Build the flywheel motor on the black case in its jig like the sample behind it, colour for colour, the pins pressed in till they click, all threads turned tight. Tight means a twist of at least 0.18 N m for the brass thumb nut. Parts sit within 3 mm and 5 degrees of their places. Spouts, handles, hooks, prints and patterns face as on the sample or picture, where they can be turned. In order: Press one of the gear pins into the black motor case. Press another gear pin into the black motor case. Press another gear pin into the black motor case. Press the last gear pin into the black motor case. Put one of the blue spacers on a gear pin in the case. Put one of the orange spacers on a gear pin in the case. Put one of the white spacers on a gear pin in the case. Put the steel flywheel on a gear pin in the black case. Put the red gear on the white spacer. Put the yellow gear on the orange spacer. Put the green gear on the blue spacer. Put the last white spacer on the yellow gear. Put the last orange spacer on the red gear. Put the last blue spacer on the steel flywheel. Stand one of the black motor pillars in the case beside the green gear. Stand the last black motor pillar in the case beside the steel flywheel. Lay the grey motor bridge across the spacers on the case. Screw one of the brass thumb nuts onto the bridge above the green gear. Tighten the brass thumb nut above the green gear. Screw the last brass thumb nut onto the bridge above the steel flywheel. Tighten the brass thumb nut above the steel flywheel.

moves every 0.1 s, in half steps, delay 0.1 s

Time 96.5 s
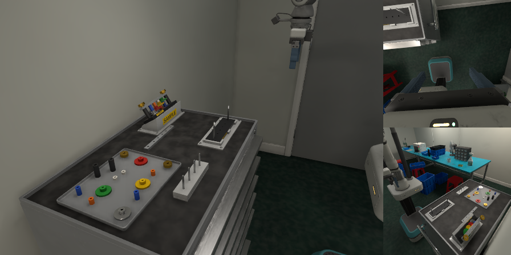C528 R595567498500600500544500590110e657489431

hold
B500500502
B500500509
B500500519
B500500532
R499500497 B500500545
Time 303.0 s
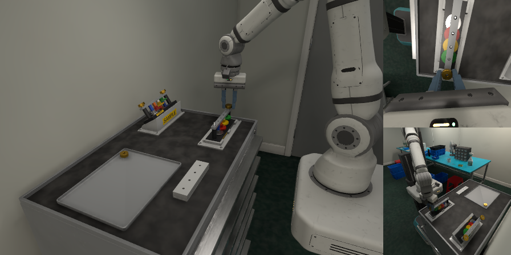C528 R533602483500600501405500532026e585491426

R500500500500612500500
R500500500500612500500
R500500500499614502500
R500500500499614502500
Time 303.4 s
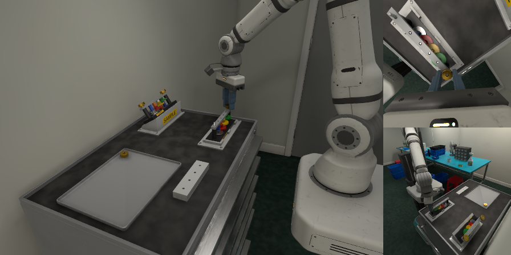C528 R533602483500600500460500592026e584491426

R500500500500614500500
R500500500500614500500
R500500500500614500500
R500500500500614500500
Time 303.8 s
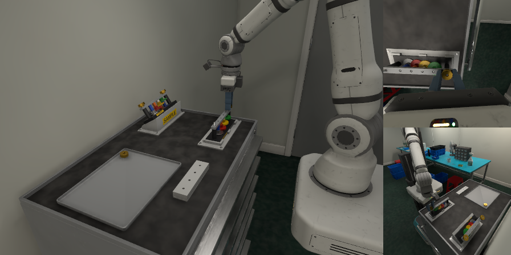C528 R533602483500600500541500591026e585491426

R500500500500614500500
R500500500500614500500
R500500500500614500500
R502500501500614500500
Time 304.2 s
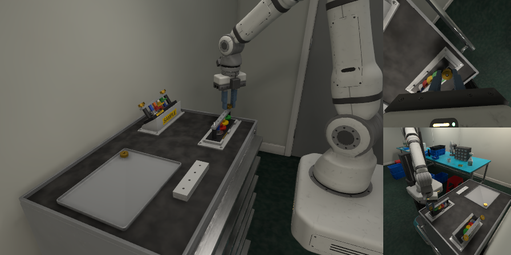C528 R533603483500600500595500530026e584491426

R502500501500612500500
R502500501500612500500
R502500501500614500500
R502500501500614500500
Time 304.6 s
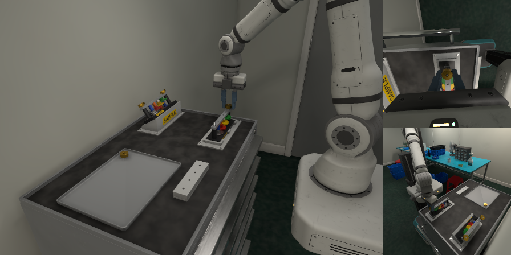C528 R533603483500600500587500450026e585491426

R502500501500614500500
R502500501500614500500
R502500501500614500500
R502500501500612500500
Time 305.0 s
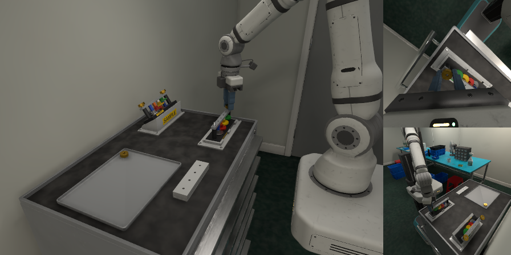C528 R533603483500600500521500402026e584491426

R502500501500606500500
R502500501500592500510
R502500501500556500508
hold
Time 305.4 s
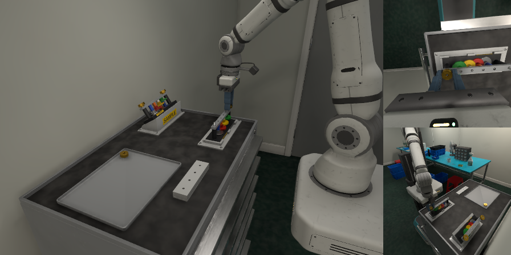C528 R533603483500600500452500412026e585491426

hold
R500500500500494500500
R500500500500462500500
R500500500500426500500
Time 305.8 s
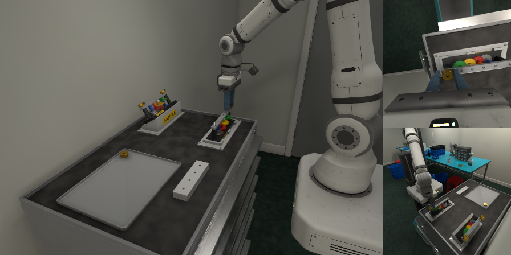C528 R534603483500600500453500412034e585491426

R500500500500402500500
R500500500500392500500
R500500500500388500500
R500500500500386500500
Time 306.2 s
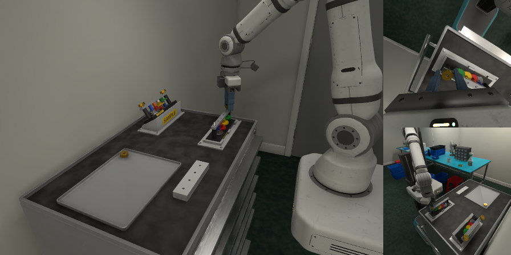C528 R534603483500600500523500403034e584491426

R500500500500386500500
R500500500500386500500
R500500500500386500500
R500498500500386500500
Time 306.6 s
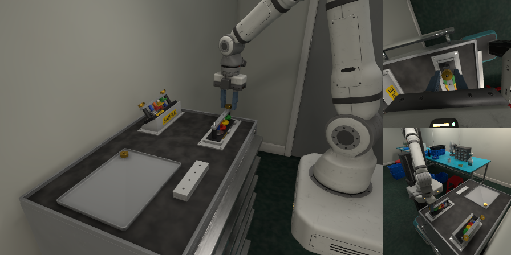C528 R534603483500600500588500452034e584491426

R500498500500388500500
R500500500500388500500
R500500500500386500500
R500500500500386500500
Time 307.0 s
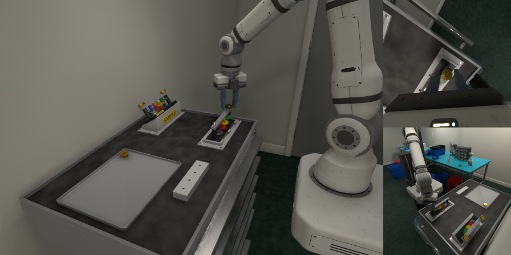C528 R533603483500600500594500533034e584491426

R500500500500386500500
R501500498500386500500
R500500500500386500500
R500500500502386501500
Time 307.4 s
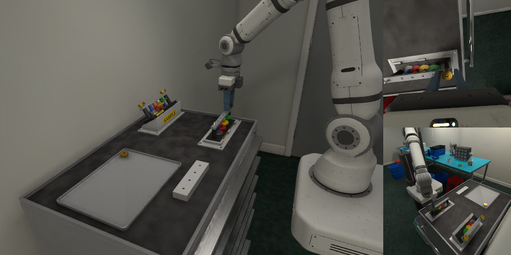C528 R533603483500600500539500592034e584491426

R500500500502388501500
R500498500501388498500
R500498500501386498500
R500500500500386500500
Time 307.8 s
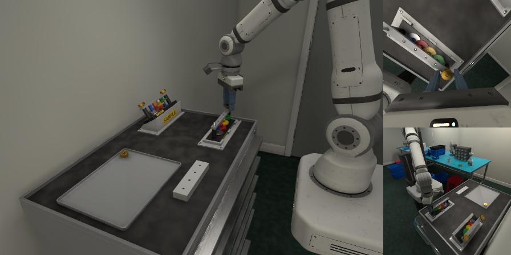C528 R533603483500600501458500591034e584491426

R500500500500386500500
R500500500500386500500
R500500500500386500500
R502500501500388500500
